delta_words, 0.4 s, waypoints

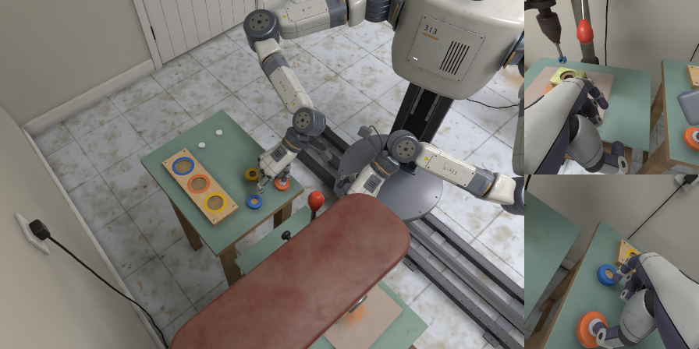R 6 975 589, -11 99 -8, -82 -14 -56, 43, tips 15 7 120, 15 87 121, 6 44 74, -10 40 66, -22 40 59. L 171 921 517, -54 82 20, 35 0 94, 33, tips 15 -14 109, 16 -80 109, 6 -44 74, -10 -40 66, -22 -40 59. Base. Camera 1734, -2 84 54, 100 3 0

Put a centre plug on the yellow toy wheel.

R left 3 down 13 away 1 tipaway 0 open 1t500499500i499500500m500500500r500500500l500500499 L left 1 down 1 near 1 tipaway 0 open 1t501500500m500500500r500500500l500500500
